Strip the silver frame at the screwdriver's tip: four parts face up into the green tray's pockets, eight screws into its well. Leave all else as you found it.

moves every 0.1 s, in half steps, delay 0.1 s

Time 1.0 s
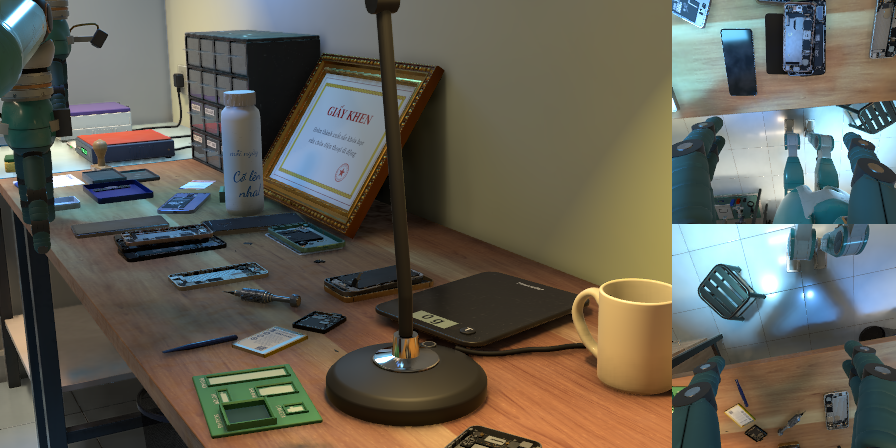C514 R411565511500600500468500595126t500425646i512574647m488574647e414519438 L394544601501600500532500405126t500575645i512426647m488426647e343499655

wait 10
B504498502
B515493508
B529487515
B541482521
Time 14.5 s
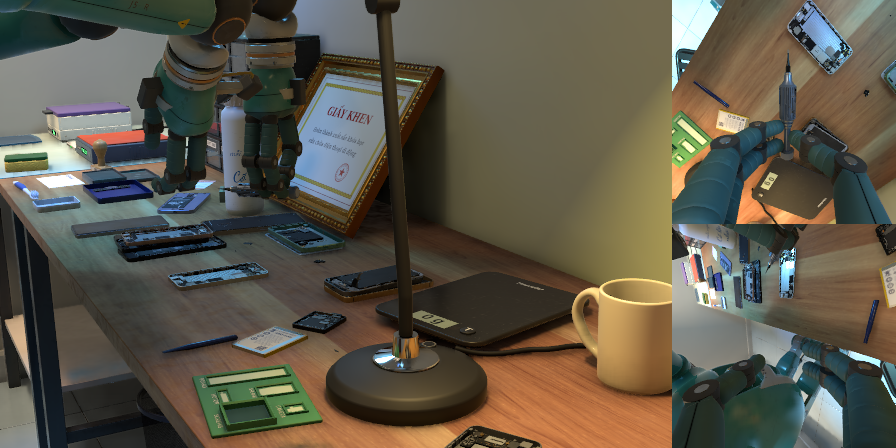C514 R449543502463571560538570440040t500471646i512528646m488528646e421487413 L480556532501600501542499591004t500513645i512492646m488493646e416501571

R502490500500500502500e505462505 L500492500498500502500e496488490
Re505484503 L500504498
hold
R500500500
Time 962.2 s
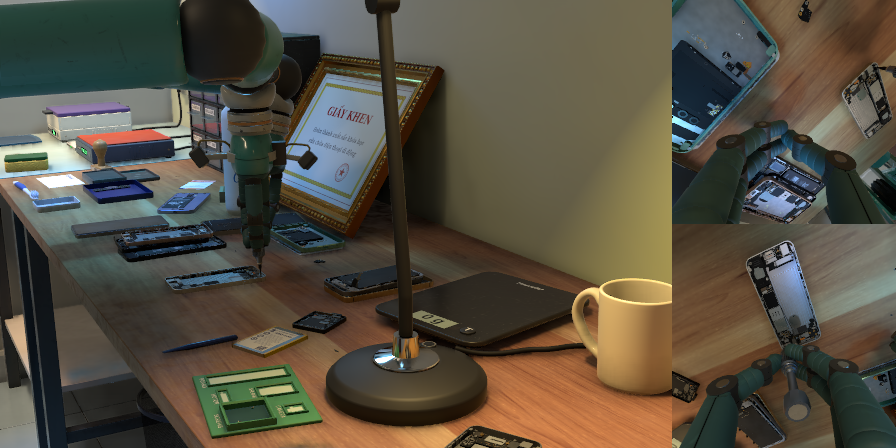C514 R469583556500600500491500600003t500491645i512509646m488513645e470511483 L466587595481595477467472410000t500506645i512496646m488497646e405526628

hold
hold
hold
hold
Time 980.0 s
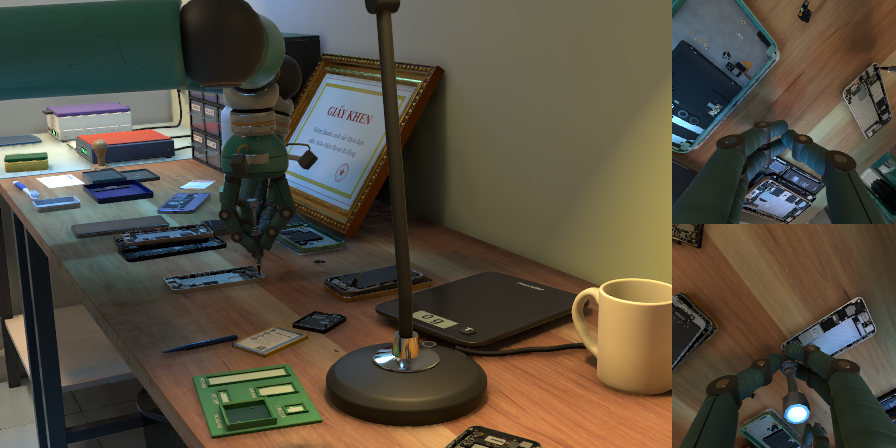C514 R470583556500600500401500513004t500490645i512509646m488513645e470512482 L466587595481595477467472410000t500506645i512496646m488497646e405526628

Rt500521489i500489496m500478490
hold
hold
hold
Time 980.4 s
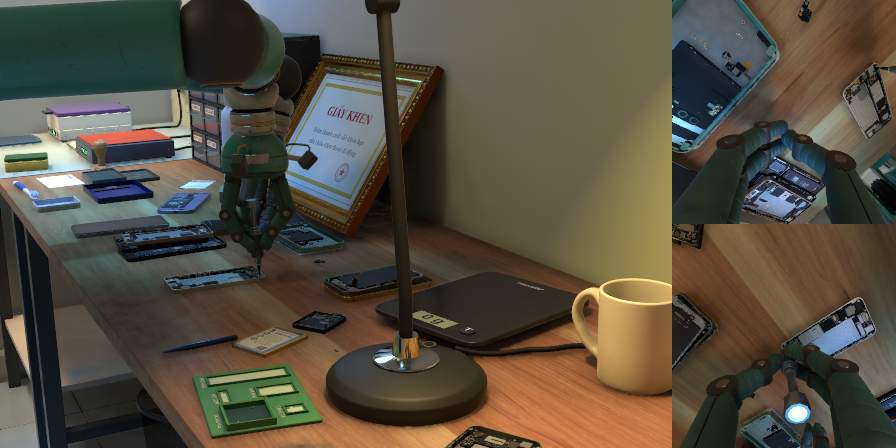C514 R470583556500600500401500513003t500490645i512509646m488513645e470512482 L466587595481595477467472410000t500506645i512496646m488497646e405526628

hold
hold
hold
hold
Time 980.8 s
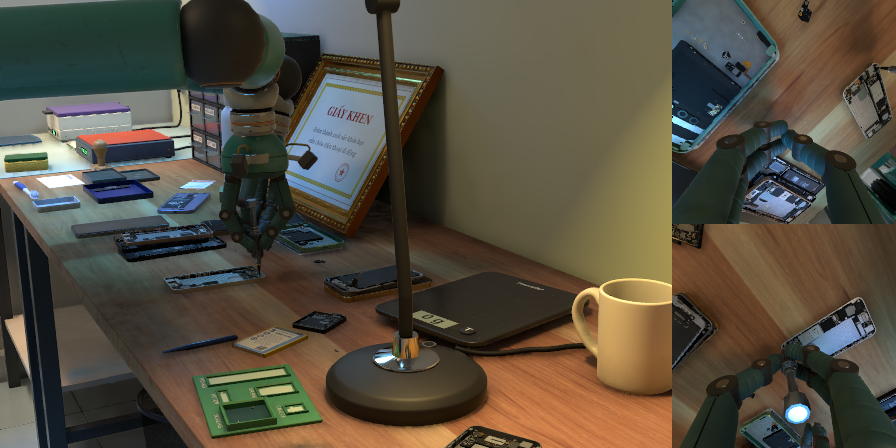C514 R470583556500600500401500513003t500490645i512509646m488513645e470512482 L466587595481595477466472410000t500506645i512496646m488497646e405526628

hold
hold
R500500500
R500498500
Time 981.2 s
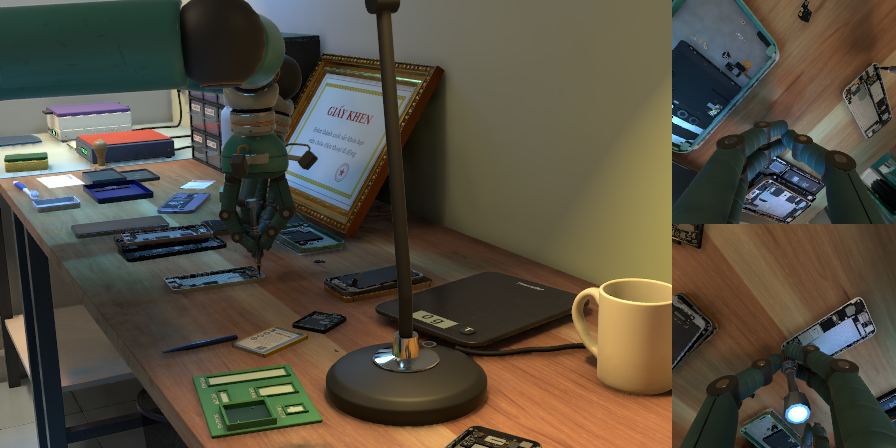C514 R470583556500600500401500513003t500490645i512509646m488513645e470512482 L466587595481595477466472410000t500506645i512496646m488497646e405526628

R500496500t500518490i500492496m500480490
R500498500t500514493i500495498m500483492
hold
R500504500
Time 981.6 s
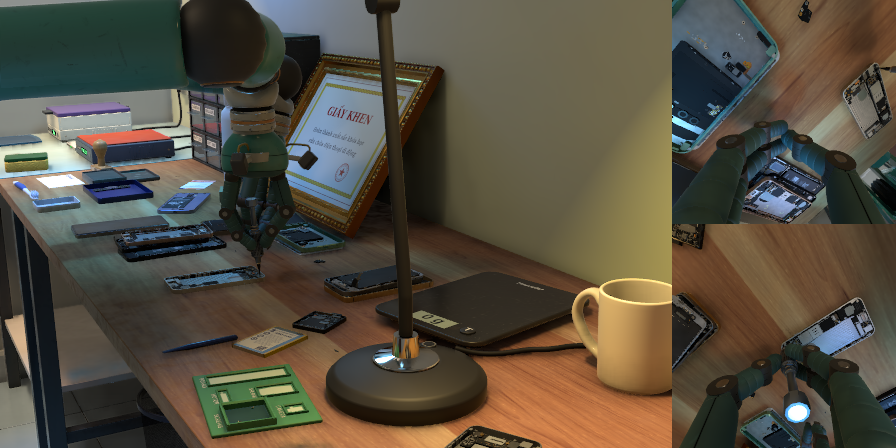C514 R470583556500600500401500513004t500490645i512509646m488513646e470512482 L466587595481595477466472410000t500506645i512496646m488497646e405526628

R500504500
R500504500
hold
Rt500516493i500494498m500482492
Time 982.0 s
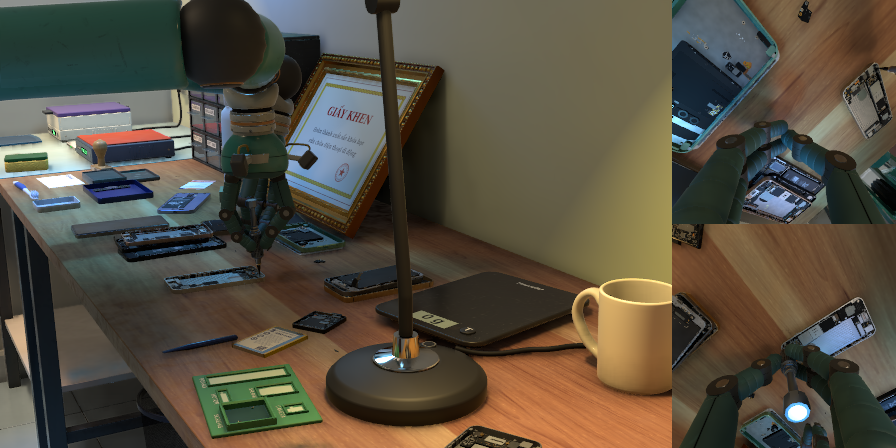C514 R470583556500600500401500513004t500490645i512509646m488513645e470512482 L466587595481595477466472410000t500506645i512496646m488497646e405526628

Rt500518491i500492497m500481491
Rt500520490i500490496m500479490
Rt500521489i500489495m500478489
hold
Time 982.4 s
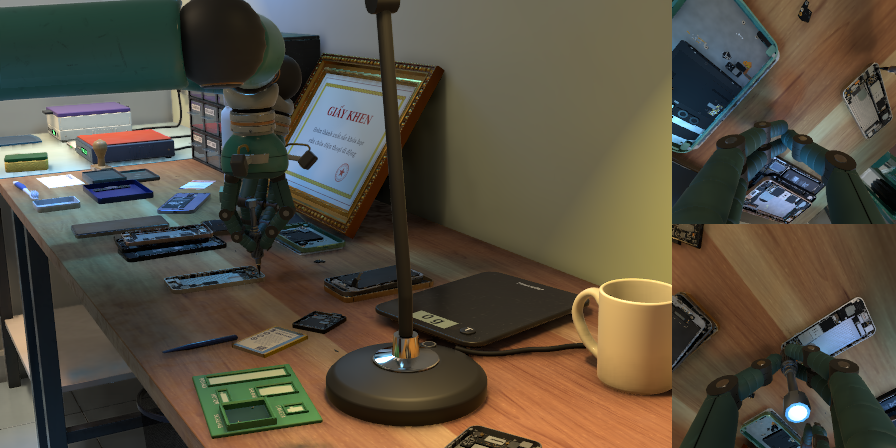C514 R470583556500600500401500513003t500490645i512509646m488513645e470512482 L466587595481595477467472410000t500506645i512496646m488497646e405526628

hold
hold
hold
hold
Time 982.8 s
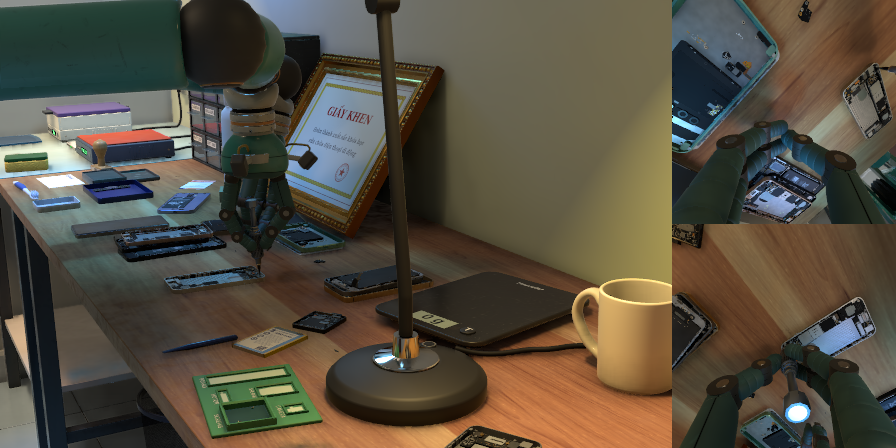C514 R470583556500600500401500513003t500490645i512509646m488513645e470512482 L466587595481595477467472410000t500506645i512496646m488497646e405526628

hold
hold
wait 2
R500504500498470500500
R502504500498440500500e500500502
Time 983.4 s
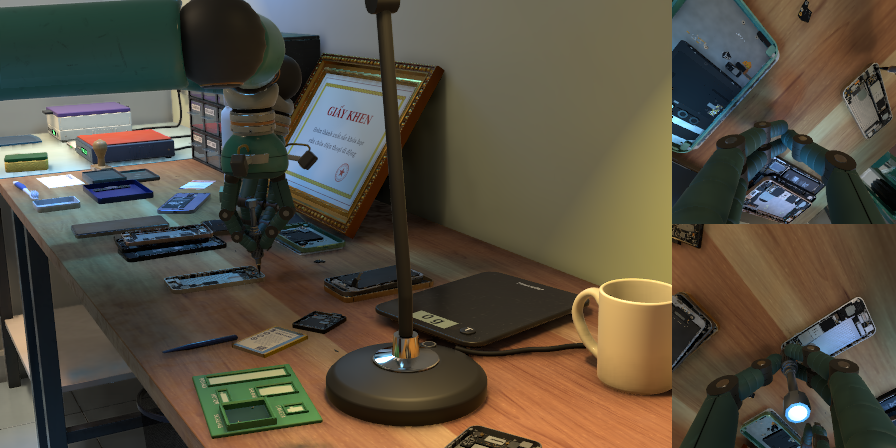C514 R470583556500600500401500511003t500490645i512509646m488513645e470512482 L466587595481595477466472410000t500506645i512496646m488497646e405526628

R502502502500420500500
R502502502500408500500
R502504502498402500500e499496506
R500504502498400500500
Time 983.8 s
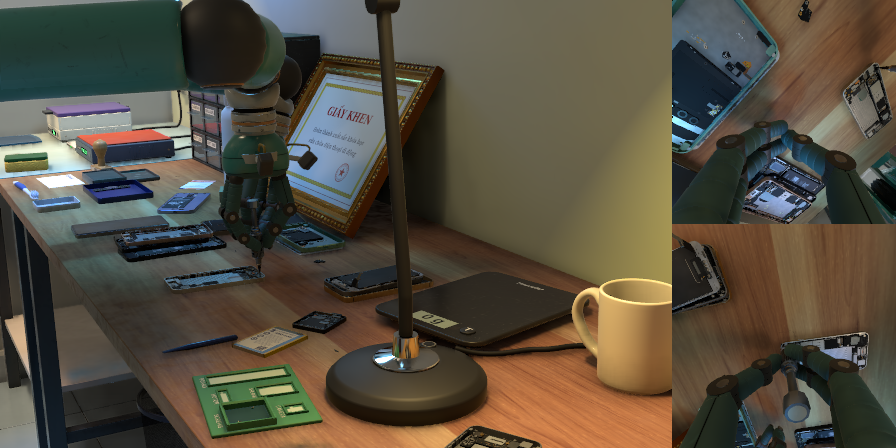C514 R471583556500600500412500452003t500490645i512509646m488513645e470512483 L466587595481595477466472410000t500506645i512496646m488497646e405526629

R500504502500402500500
R500504502500408500500
R500502500500442500500
R500502500500478500500
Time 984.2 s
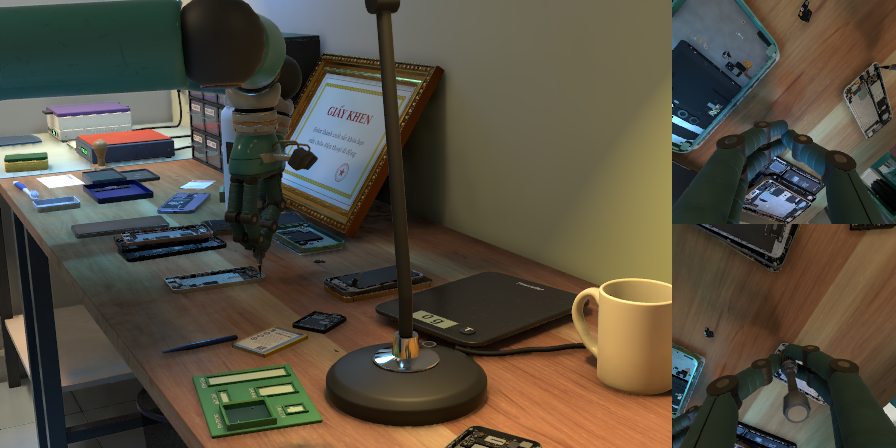C514 R471583557500600500462500408003t500490645i512509646m488512645e470513483 L466587595481595477467472410000t500506645i512496646m488497646e405526628

hold
hold
hold
hold
